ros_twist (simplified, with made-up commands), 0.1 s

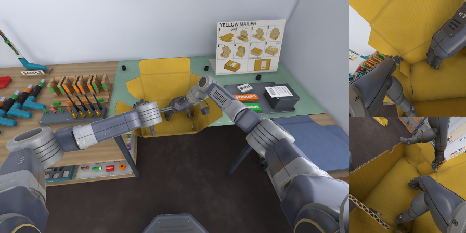R 597 -41 775, 12 3 -99, -9 100 2, 92, tips 14 -8 124, 19 99 125, 4 98 125, -12 99 122, -28 99 105. L 545 92 826, 8 3 -100, -94 -32 -8, 96, tips 10 37 105, 21 -130 107, 4 -130 109, -13 -131 104, -31 -125 83. Base. Camera 102 -2 1401, 63 -3 -78, -4 -100 0

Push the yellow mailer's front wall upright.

right_twist: {linear: {x: 0.000, y: 0.000, z: 0.000}, angular: {x: 0.00, y: 0.00, z: 0.00}}
right_gripper: {position: 0.076}
right_thumb: {thumb_x: 0.000, thumb_y: 0.000, thumb_z: 0.000}
right_index: {index_x: 0.000, index_y: 0.000, index_z: 0.000}
right_middle: {middle_x: 0.000, middle_y: 0.000, middle_z: 0.000}
right_ring: {ring_x: 0.000, ring_y: 0.000, ring_z: 0.000}
right_little: {little_x: 0.000, little_y: 0.000, little_z: 0.000}
left_twist: {linear: {x: 0.023, y: -0.041, z: 0.000}, angular: {x: -0.01, y: -0.03, z: 0.59}}
left_gripper: {position: 0.096}
left_thumb: {thumb_x: 0.014, thumb_y: 0.000, thumb_z: 0.005}
left_index: {index_x: 0.000, index_y: 0.000, index_z: 0.000}
left_middle: {middle_x: 0.000, middle_y: 0.000, middle_z: 0.000}
left_ring: {ring_x: 0.000, ring_y: 0.000, ring_z: 0.000}
left_little: {little_x: 0.000, little_y: 0.000, little_z: 0.000}
cmd_vel: {linear: {x: 0.000, y: 0.000}, angular: {z: 0.00}}
